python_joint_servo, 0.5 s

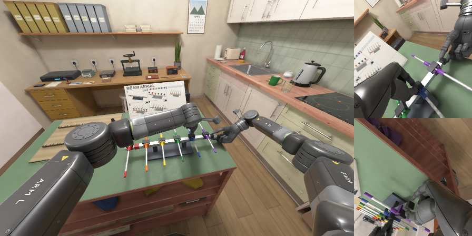R joints 64 55 -71 53 -47 85 -102, 509 -326 66, 0 100 0, 0 0 -100, 17, tips 15 24 124, 15 70 126, 6 43 74, -10 40 66, -22 39 58. L joints 87 -9 -89 70 53 -71 63, 508 -193 111, 0 0 -100, -93 36 0, 0, tips 12 -40 124, 17 -48 125, 6 -45 63, -10 -43 56, -22 -41 51. Torso joints 312. Base. Head -12 36. Camera 89 -21 556, 77 -17 -61, -21 -98 0
right.servo_j([1.111, 0.960, -1.239, 0.923, -0.819, 1.481, -1.786])
right.gripper.move(0.017)
right.move_thumb(0.015, 0.024, 0.124)
right.move_index(0.015, 0.070, 0.126)
right.move_middle(0.006, 0.043, 0.074)
right.move_ring(-0.010, 0.040, 0.066)
right.move_little(-0.022, 0.039, 0.058)
left.servo_j([1.522, -0.150, -1.555, 1.224, 0.924, -1.237, 1.100])
left.gripper.move(0.000)
left.move_thumb(0.012, -0.040, 0.124)
left.move_index(0.017, -0.048, 0.125)
left.move_middle(0.006, -0.045, 0.063)
left.move_ring(-0.010, -0.043, 0.056)
left.move_little(-0.022, -0.041, 0.051)
torso.move(0.312)
base.move(0.000, 0.000, 0.000)
head.move(-0.210, 0.629)

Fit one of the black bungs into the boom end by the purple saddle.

right.servo_j([1.119, 0.953, -1.237, 0.875, -0.821, 1.514, -1.810])
right.move_index(0.016, 0.069, 0.125)
right.move_ring(-0.010, 0.040, 0.065)
right.move_little(-0.021, 0.039, 0.059)
left.servo_j([1.523, -0.149, -1.556, 1.229, 0.923, -1.245, 1.103])
left.move_thumb(0.015, -0.037, 0.124)
left.move_index(0.016, -0.057, 0.125)
left.move_middle(0.006, -0.045, 0.069)
left.move_ring(-0.009, -0.040, 0.061)
left.move_little(-0.021, -0.039, 0.057)
